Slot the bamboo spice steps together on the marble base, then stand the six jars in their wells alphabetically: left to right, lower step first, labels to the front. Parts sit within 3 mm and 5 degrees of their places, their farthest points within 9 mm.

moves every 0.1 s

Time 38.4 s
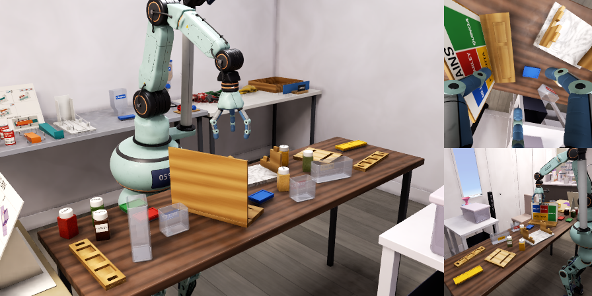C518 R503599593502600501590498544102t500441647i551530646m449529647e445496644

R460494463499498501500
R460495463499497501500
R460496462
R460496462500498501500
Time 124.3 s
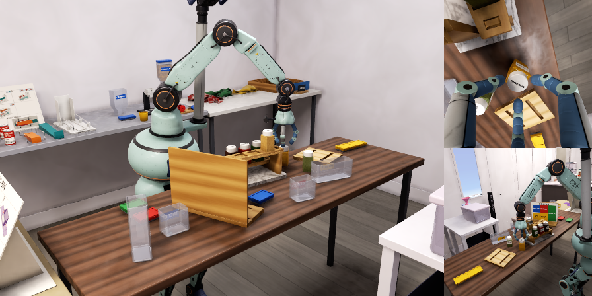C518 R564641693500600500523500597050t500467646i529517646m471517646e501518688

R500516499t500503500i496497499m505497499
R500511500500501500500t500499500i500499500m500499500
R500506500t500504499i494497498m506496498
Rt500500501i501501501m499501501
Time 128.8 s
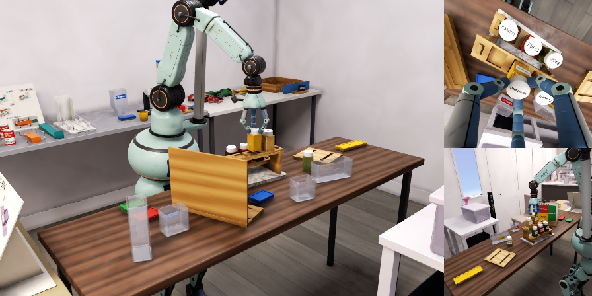C518 R528611646500600500585499552034t500475646i522513646m479513646e464498677

R500505500499501499500
R500505500
R500505500
R500505500
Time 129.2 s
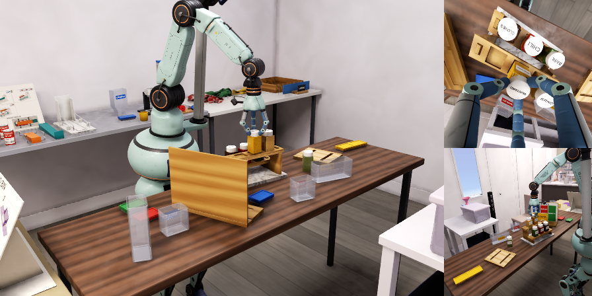C518 R528613646501600500586499552034t500475646i522513646m479513646e465498676

R500505500
R500505500
R500504500
hold
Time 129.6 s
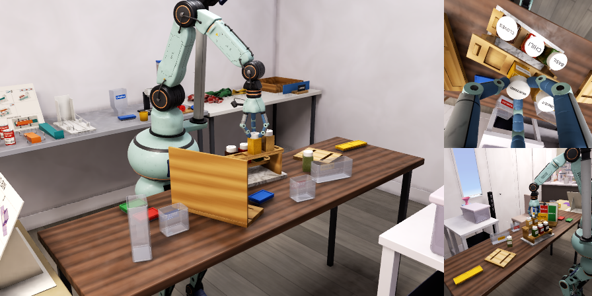C518 R528615646501600500586499551034t500476646i522513646m479513646e466499676

hold
Rt500507498i490495497m510494496
Rt500499500i499500500m501500500
Rt500498500i502501500m498501500
Rt500496500i504502500m497502500
Rt500494500i505503500m494503500
Rt500494500i506503500m494503500
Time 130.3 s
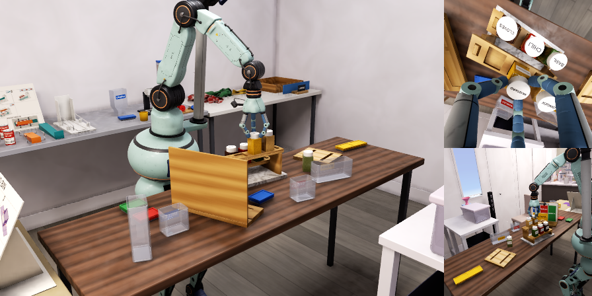C518 R528615646501600500586499551042t500471646i526515646m475515647e466499676

Ri503502500m496502500
hold
hold
hold
R500491500
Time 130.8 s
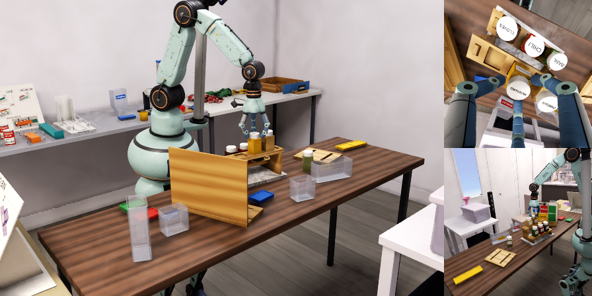C518 R528615646501600500586499551050t500467646i529517646m471517647e466499676

R501482500t500496500i503502500m497502500
R505475502
R512473506
R527478512500502500500
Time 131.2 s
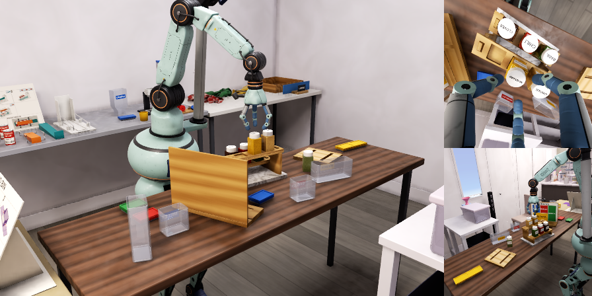C518 R530606647501600499586499551057t500464646i531518646m469518647e463497678

R540487518501504501500
R547495520501505501500
R549500521500505500500
R548503521500505499500
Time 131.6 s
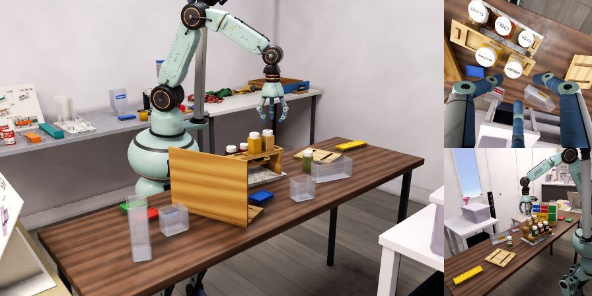C518 R549602656500600500589500545057t500463646i532519646m468519647e474502678

R547505521501505499500
R547508521501505499500
R547513521501505499500
R545519520500505500500
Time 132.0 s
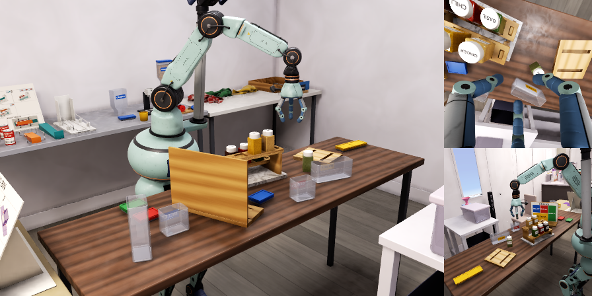C518 R570606665500600500592500538057t500463646i532519646m468519647e490511679

R541525518500505500500
R535534515500505499500
R529541512501505499500
R520544508501504499500
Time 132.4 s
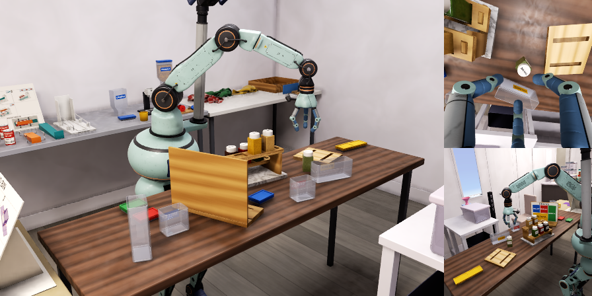C518 R585620673499600501595501531057t500463646i532519646m468519647e506525681

R512543505500503499500
R506534502500502499500
R502523501
R500511500
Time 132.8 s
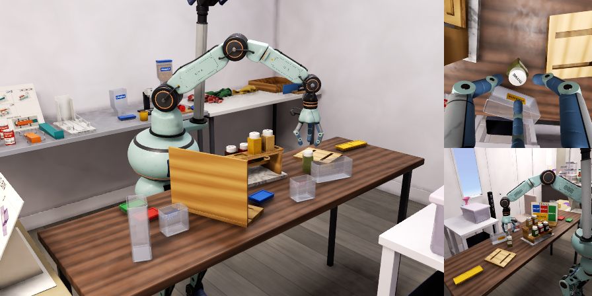C518 R589634674500600501596500528057t500463646i532519646m468519647e512533681

hold
hold
R500500500
R500501500
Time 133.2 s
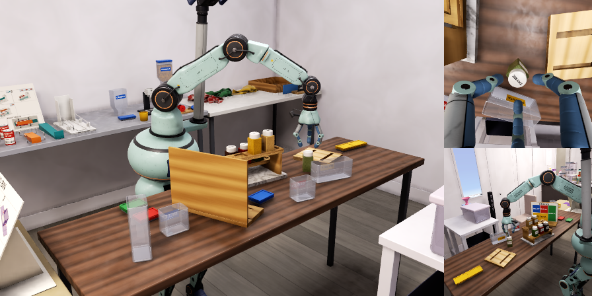C518 R589635674500600501596500528057t500463646i532519646m468519647e512533681

R500506499
R500511499499500500500t500504500i496497500m504497500
R500516499
R500519500t500504500
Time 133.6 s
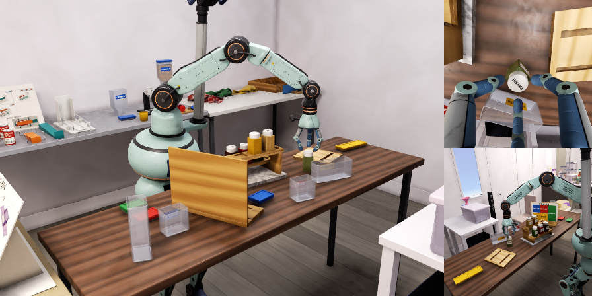C518 R589641674500600500596500528050t500467646i529516646m471516647e513535681

R500516500i497498499m503498499
R500511500t500506498i492495497m509495497
Rt500501500i497499499m503498499
Rt500505499i494497499m506497498
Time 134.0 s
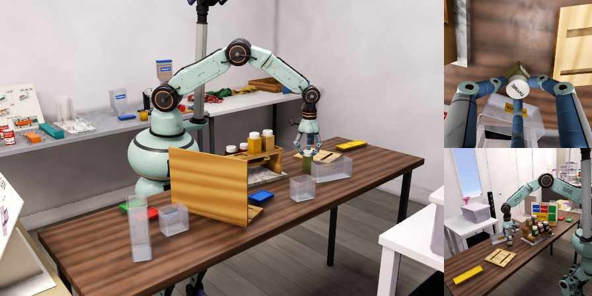C518 R589645674500600500596500528040t500470645i524514645m476513645e515538681

R500500499t500498501i504503502m496503502
Rt500508501i499499502m502499502
R500500500t500500501i499500500m501500500
Rt500506498i491495497m510494497
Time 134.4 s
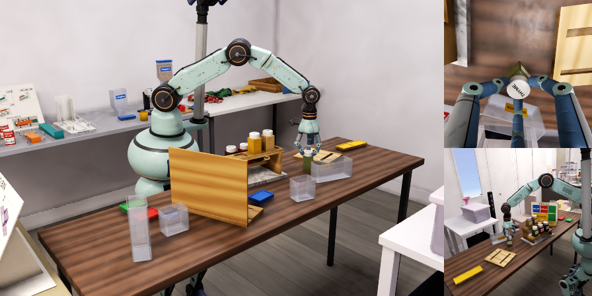C518 R589645674500600500596500528038t500473647i524514646m477513646e515537681

Rt500510496i484491493m516491493
Rt500513494i481489491m518490491
Ri482490492m517491492
Rt500512495
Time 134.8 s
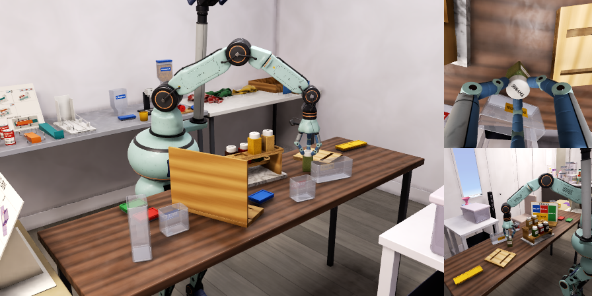C518 R589645674500600500596500528034t500475645i522512646m479512645e515537681

hold
hold
R500491500
R500480500
R499467499500499500500
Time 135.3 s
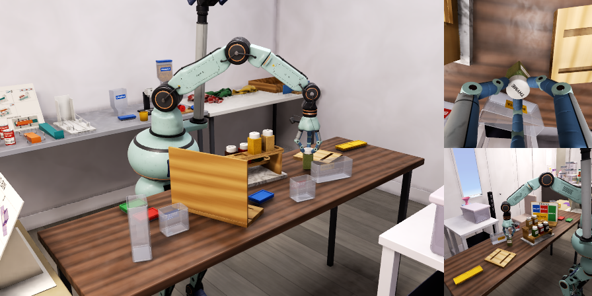C518 R589641674500600500596500528034t500475645i522512646m479512645e513535681

R497457496500497500500
R493450493500495500500
R490448490500494501500
R486451485500493501500
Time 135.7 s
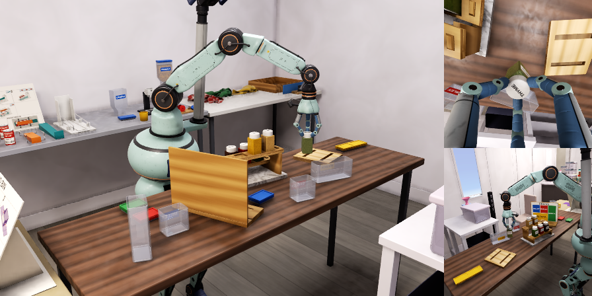C518 R586620671500600500594500534034t500475645i522512646m479512645e506526681

R482454480500493500500
R477458475500493500500
R473463471500492501500
R470470468500492501500
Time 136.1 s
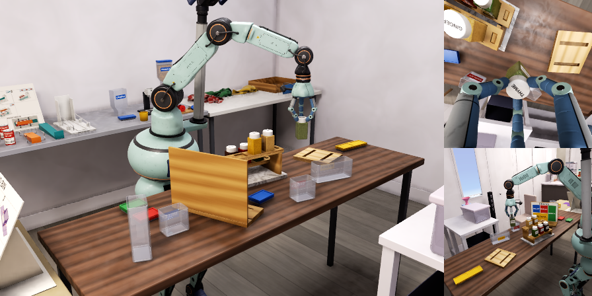C518 R577602660500600500589500545034t500475645i522512646m479512645e495515677

R467475465500493501500
R463477467500493501500
R460477470499493500500
R457477476499493500500
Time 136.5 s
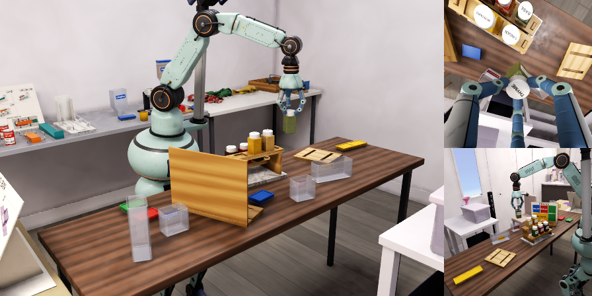C518 R561592646500600500584500554034t500475645i522512646m479512645e482507674

R455477482500492501500
R453478487500492501500
R452479491500493501500
R450482495500493501500
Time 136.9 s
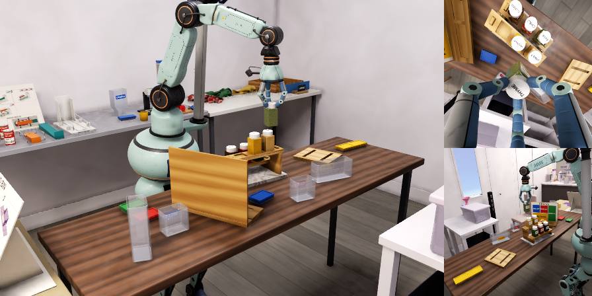C518 R541582639501600500577499564034t500475645i522512646m479512645e466499676

R449489497500493501500
R452504498500493501500
R459521498500493501500
R469537499500492501500
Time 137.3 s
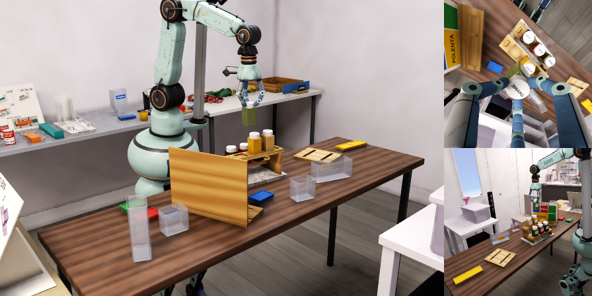C518 R520584637500600500570499572034t500475645i522512646m479512645e451494682

R480547499499493501500t500511496m518492492
R489550500499495501500
R494547500500496501500
R497536500
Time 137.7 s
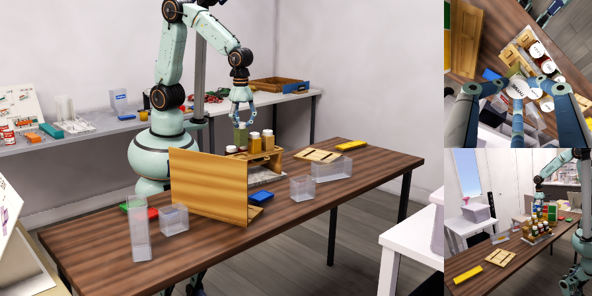C518 R514605637499600500563500578034t500475645i522512646m479512645e455495679

R499523500
R499511500
hold
R500500500
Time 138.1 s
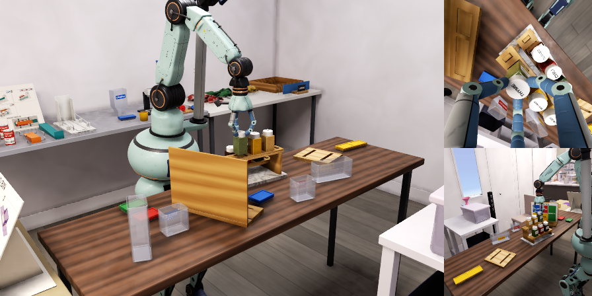C518 R514611637499600500563500578034t500475645i522512646m479512645e458496677

hold
hold
R501501500
R502504500500499500500
R501505500
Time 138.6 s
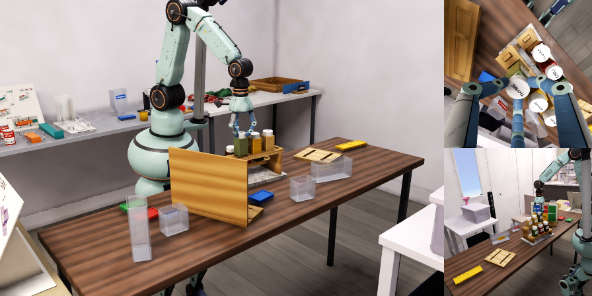C518 R514612637499600500562500578034t500475645i522512646m479512645e458496677

R501505501
R500505501
R500505500
R500505500
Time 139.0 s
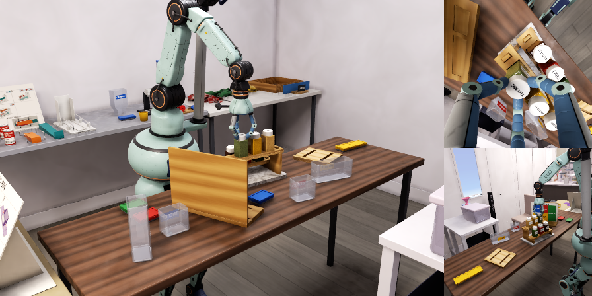C518 R514615637499600500562501578034t500475645i522512646m479512645e460497676

R500504500
R500502500
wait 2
Rt500506498i490495496m509496496
Rt500500499i499500500m501500500
Rt500498500i502501500m498501500
Rt500496500i504502500m497502500
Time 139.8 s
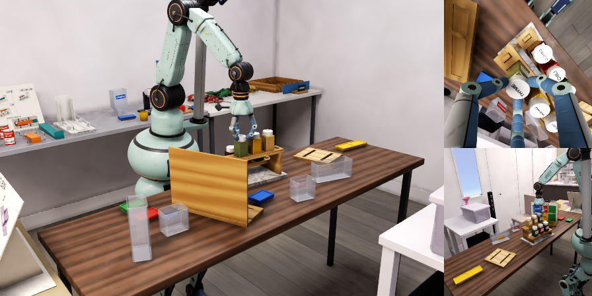C518 R514615637499600500562500578037t500473645i524513646m478512646e460497675

Rt500496500m497502500
hold
Rt500498500i502501500m497502500
Rt500498501i502502501m497502501
hold
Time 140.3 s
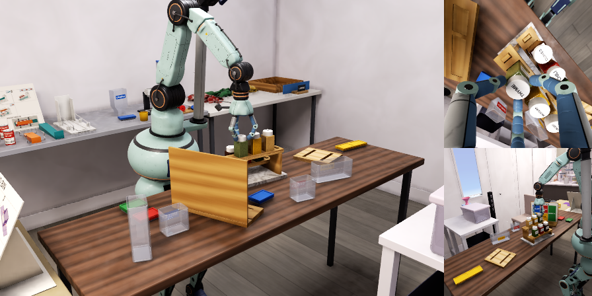C518 R514615637499600500562500578048t500468646i528516647m473516647e460497675

Rm498501501
Rm499501500
Rm499501500
hold
R500496500
R500488500
R499477501t500488500i511506500m490506500
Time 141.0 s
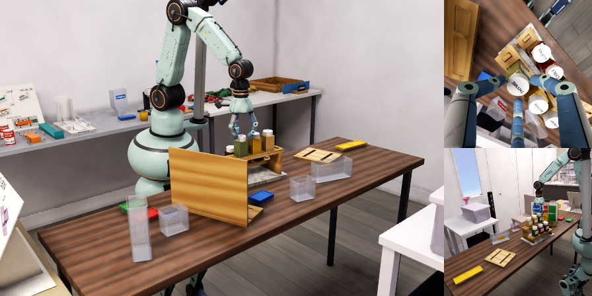C518 R514612637499600500562500578049t500467646i528516647m472516647e459497676

R498467503t500487500i511507500m489506500
R495462509i510506500
R490462518m495503500
R485468526
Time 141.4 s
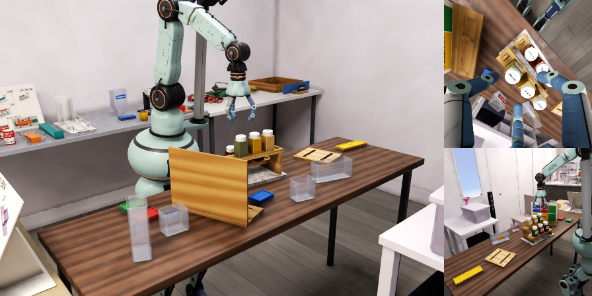C518 R511596643500600500562501578074t500455646i539522647m461522647e449493684

R483476530
R485483526
R489489519
R494495511
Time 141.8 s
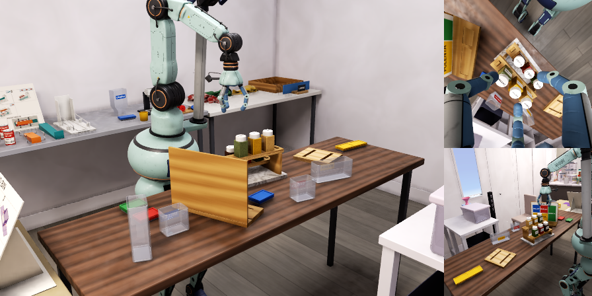C518 R505589653499600499562501578074t500455646i539523647m461523647e437491692

R498499505
hold
hold
hold
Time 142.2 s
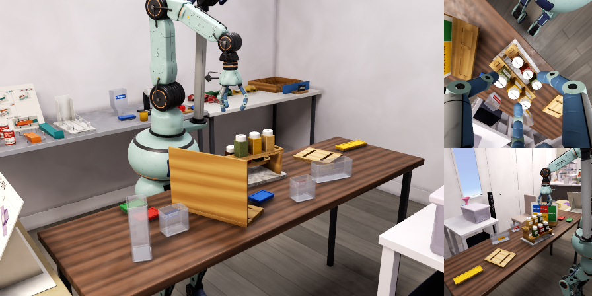C518 R505589653499600500562501578074t500455646i539523647m461523647e436491692

hold
hold
hold
hold
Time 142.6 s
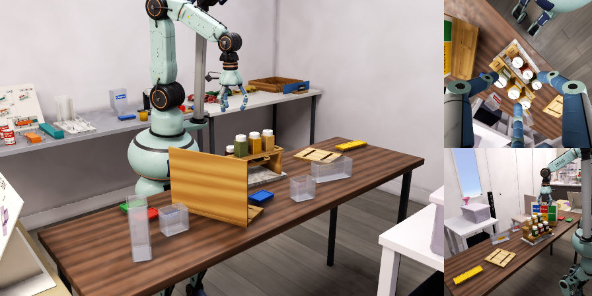C518 R505589653499600500562500578074t500455646i539523647m461523647e436491692

done
